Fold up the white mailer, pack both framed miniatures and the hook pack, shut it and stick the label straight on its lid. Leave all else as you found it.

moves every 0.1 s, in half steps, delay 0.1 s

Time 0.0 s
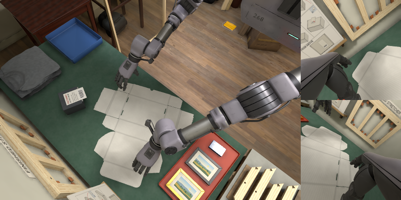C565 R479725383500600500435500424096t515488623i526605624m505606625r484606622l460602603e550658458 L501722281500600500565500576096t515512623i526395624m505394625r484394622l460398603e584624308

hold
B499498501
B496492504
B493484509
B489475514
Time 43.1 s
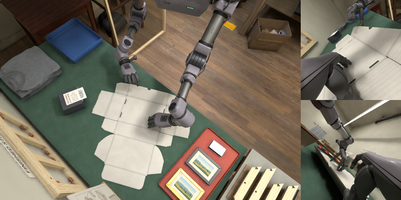C565 R485745388522570432534429438037t515510612i524579612m505544574r489540566l473537560e485724512 L523758335498600499596502472096t516508623i526394624m505394625r484394622l460398603e566702403

R487478471502488495500
R479468448505482493500
R478472425507480492500
R483488416511478494500t498502500 Lm500508503
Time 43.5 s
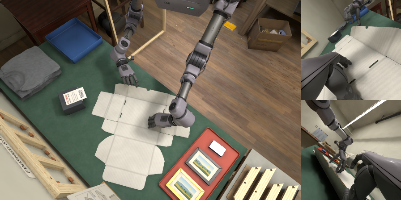C565 R483742383529571436537430439036t516510611i524579612m505544574r489540566l473537560e478725506 L523758335498600499596502472096t516508623i526394624m505394625r484394622l460398603e566702403

R486506414513476500500
R488526418517476507500 Lt498500500
R493544427521480514500
R498554442524486519500t498500501
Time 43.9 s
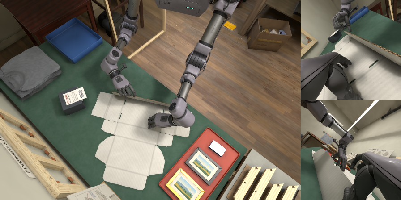C565 R480743366539576448546435439034t515512610i524579612m505544574r489540566l473537560e472726481 L523758335498600499596502472096t516508623i526394624m505394625r484394622l460398603e566702403

R501554459526492520500
R504532486520498516500
R510494524505506504500
R510472558493512495500t496497502 Lm500506503
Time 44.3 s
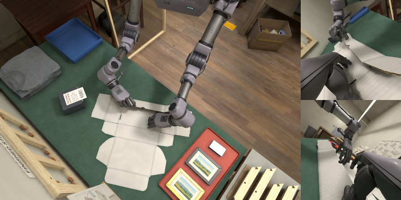C565 R479750358530588464557453433031t517515609i524579612m505544574r489540566l473537560e476725465 L523758335497600499596502472096t515508623i526394624m505395625r484394622l460398603e567702403

R501470583493516495500
R488486592498516496500t499498501 Lm500506503
R475504593504514500500 Lm500506502
R454518579510508502500t501501500 Lt500501500
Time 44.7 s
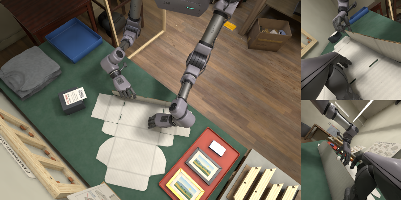C565 R478745373528587458548450428034t513512611i524579612m505544574r489540566l473537560e475727488 L524758335497600499596502472096t515507624i526394624m505394626r484394622l460398603e567702402

R433526554513500500500t502501500 Lt501501500
R436524532512496498500
R466514516
R493506508
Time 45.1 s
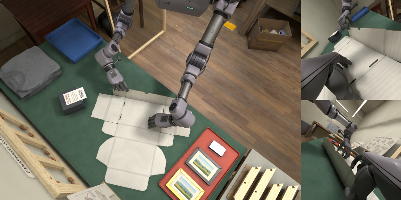C565 R466749383527590465548456424033t515513611i524579612m505544574r489540566l473537560e460722495 L523758335497600499596502472096t515508624i526394624m505395625r484394622l460398603e567702403

R503504505502500499500 Lm500505502
Lm500505502
hold
Lt501500500
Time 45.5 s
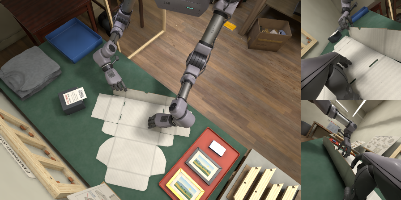C565 R465749383528590466547456424033t515513611i524579612m505544574r489540566l473537560e460722495 L523758335498600499596502472096t515508624i526394624m505394625r484394622l460398603e567702402

hold
hold
R504502507 Lm500505502
hold
hold
hold
Lm500505502
Lt502500500
hold
hold
Lm500504502
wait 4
Lt501501499
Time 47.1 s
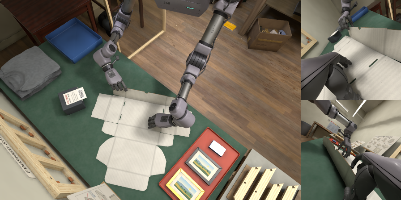C565 R466749383528590466547456424033t515513611i524579612m505544574r489540566l473537560e460722495 L523758335498600499596502472096t516507624i526394624m505394625r484394622l460398603e567702402

hold
hold
R503480505506496503500 L505522513503500494500t500499501
R506464506514492506500 L504520512503502496500
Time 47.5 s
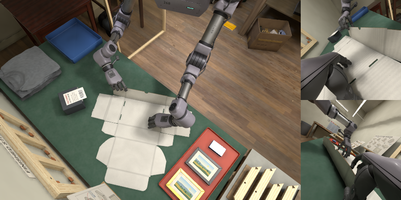C565 R466748383527591467549458423033t515513611i524579612m505544574r489540566l473537560e460722494 L523758335497600499596502472096t516509623i526394624m505394625r484394622l460398603e567702402

R508470502523488508500 L503518510504502498500m500504502
R510490502526486511500 L503516510504502500500
R513504500530486514500 L504512507504502503500
R513512500530486514500 L501510506505502504500m500501501
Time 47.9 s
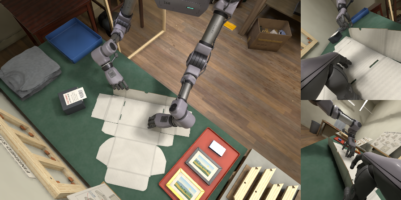C565 R467745384522597486558475422033t515513611i524579612m505544574r489540566l473537560e463724483 L523758335496600500596504471096t516510623i526394624m505396627r484394622l460398603e567702401

R511526492529486512500 L502508504503500505500t499498500
R509538484524488510500 L501506502504500507500m500498499
R509556475515492508500 L498504501505500509500m500497498
R506564474506498503500 L498502501503502510500
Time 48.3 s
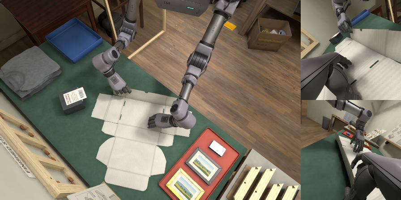C565 R470752381515599503566492425033t515513611i524579612m505544574r489540566l473537560e472725469 L523757335493600502596507472096t517510623i526394624m505395626r484394622l460398603e568701400

R507548492503502501500 Lt498497501
R511524517500506500500
R520510533500508500500t500501500 L497506504502500504500t497496501
R527508538500510500500
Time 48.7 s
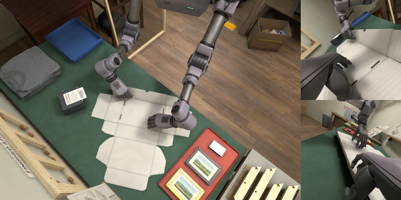C565 R471758382515599503563493422034t516513611i524581612m505544574r489540566l473537560e476726471 L522757335491600502595509471096t516512623i526394624m505394625r484394622l460398603e568701400

R530506539501510502500i500498501 Lt497496500
R529506537503510501500t500501499
R530506536502508499500i500497501
R530506536502508499500i500496501 L500506504
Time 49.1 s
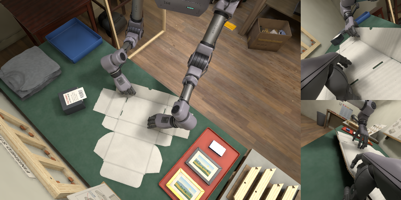C565 R477758388516599501556492418034t516514611i524582612m505544574r489540566l473537560e483728478 L522757334491600502595509471096t514510623i526394624m505394625r484394622l460398603e568701400

R532508535503508501500t499500500
R532508535503510501500 Lt500498501
R534508534503510501500i500496500
R534508534503510501500i500495500
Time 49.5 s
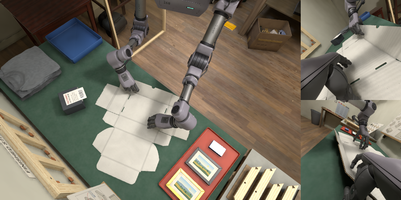C565 R482758393516599500549492413033t516514610i524581612m505544574r489540566l473537560e493728485 L522757334491600502595509471096t514510623i526394624m505394625r484394622l460398603e568701400

R535506531503508501500 Lt501498500
R532506530503506501500
R521506523503504501500
hold
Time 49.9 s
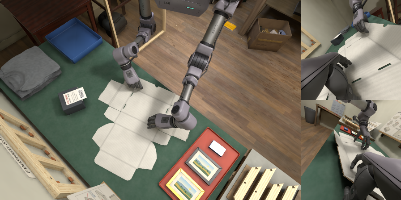C565 R488758397516599499544492410033t516514611i524579612m505544574r489540566l473537560e503727489 L522757334491600502595509471096t515510622i526394624m505394625r484394622l460398603e568701400

R504506507t499500501
hold
hold
hold
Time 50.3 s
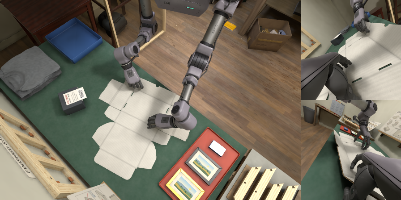C565 R488758397516599499544492410033t515513611i524579612m505544574r489540566l473537560e504727489 L522757334491600502595509471096t515510623i526394624m505394625r484394622l460398603e568701400

Rt499501500
hold
hold
hold
hold
Lt501498501
Ri500498501
Rt499502499
hold
hold
hold
hold
Rt499500500
hold
hold
Lt500498500
Ri500499501
hold
hold
Rt499500501
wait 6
Rt500501499
hold
hold
Ri500500501
hold
hold
hold
Rt499500500
hold
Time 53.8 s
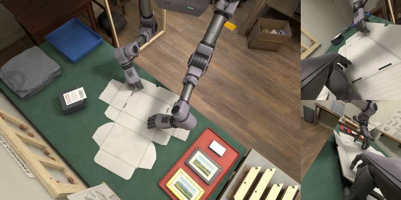C565 R488758397516599499544492410033t516514611i524579612m505544574r489540566l473537560e504727489 L522757334491600502595509471096t515510622i526394624m505394625r484394622l460398603e568701400

B500501499
R500506504 B500502498
R498506501502496499500 L502506504501498502500 B499504496
R495506498 L501506502 B498507493
R494506497503494501500 L500506500502496504500 B497509491
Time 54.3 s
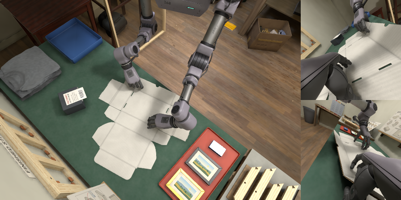C565 R488758398516599499544492410033t516514611i524580612m505544574r489540566l473537560e504727489 L522757334491600502595509471096t515510622i526394624m505394625r484394622l460398603e569701399

R493506495503494501500t499500501 L502506499502496504500 B496511489
R492506493503494501500 L502506499501494502500 B496512488
R489506492503492501500 L502506499501494502500 B496513486
R488506490503492501500 L502506499501494502500 B496514485
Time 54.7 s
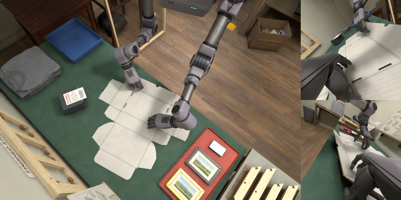C565 R488758398516599500544493410034t515513611i524579612m505544574r489540566l473537560e504728488 L522757334491600502595509471096t515510622i526394624m505394625r484394622l460398603e572701399

R488506490501492502500 L501506497501494502500 B495516484
R488506490500492500500 L501506497501494502500 B495516484
R487508489502492499500 L501506497502494504500 B495516484
R488506490503492501500t499501499 L501506497502494504500 B495515485
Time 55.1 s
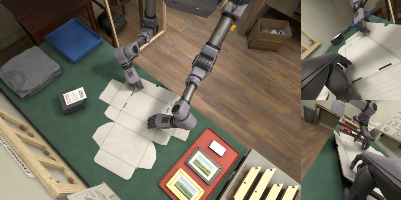C565 R488758398516599499544492410034t515513612i524579612m505544574r489540566l473537560e506728487 L522757334491600502595509471096t515510622i526394624m505394625r484394622l460398603e575701398

R488506490503492501500 L501506497501494502500 B495514486
R489506492 L502506499501494502500 B496513487
R490506494503494501500 L503506501501494502500 B497511488
R493506495 L502506499 B497509490
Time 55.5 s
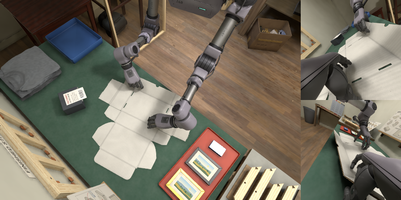C565 R488758398516599499544492410033t515514611i524579612m505544574r489540566l473537560e508728486 L523757334491600502595509472096t515510622i526394624m505394625r484394622l460398603e578701397

R494506497501494502500 B497507492
R496508500 L501506502502498504500t501498501 B498506494
hold
R500506504 L502506504501498502500
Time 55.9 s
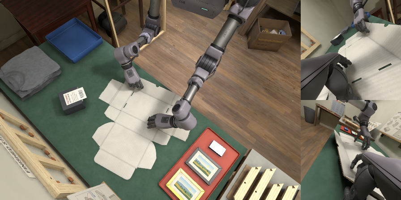C565 R488758398515599499544492411033t515514611i524580612m505544574r489540566l473537560e509728486 L522757334491600503595510471096t515510623i526394624m505394625r484394622l460398603e579701396

Rt500501500
Rt500501500
Rt500500501
Ri500499501
hold
Rt500501500
Rt500501499
hold
Ri500498501
R501500502500500500500t499500500 L501500502500500500500
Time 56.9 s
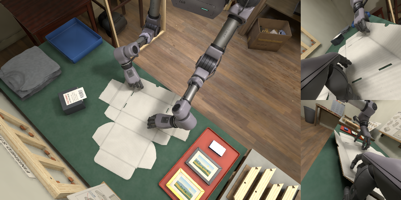C565 R488758398515599499544492411033t516514611i524580612m505544574r489540566l473537560e509728486 L522757334491600502595509472096t515510623i526394624m505394625r484394622l460398603e579701397

hold
Lt501499500
Lt500502500
Ri500499500 Lt500503500
Lt500503499
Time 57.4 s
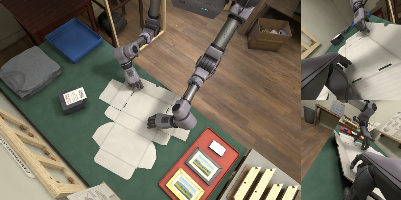C565 R488758397516599499544492411033t515514611i524579613m505544574r489540566l473537560e509728486 L522757334491600502595509471096t516510623i526394624m505394625r484394622l460398603e579701397

hold
hold
Ri500499499 Lt500500501
Lt499501501
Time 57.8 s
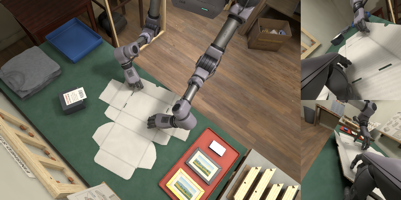C565 R488758397516599499544492411033t515514611i524579613m505544574r489540566l473537560e509728486 L522757334491600502595509472096t516512622i526394624m505394625r484394622l460398603e579701397

hold
Ri500498500
R509500504490500498500 L500494504499502498500
R520498508477502494500 L500486509498506496500
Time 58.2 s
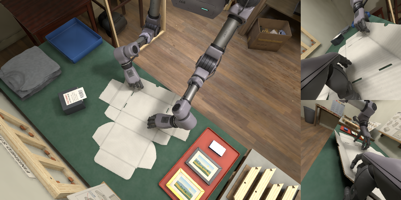C565 R488758397516599498544491411033t515514611i524580612m505544574r489540566l473537560e509728487 L522757334491600502595509471096t515512623i526394624m505394625r484394622l460398603e579701397

R528496510467504493500 L500490518499512494500
R532492508464506492500 L499500523497516490500
R531486499463508495500 L497508524496518488500
R532484492464512496500 L497514524496518488500
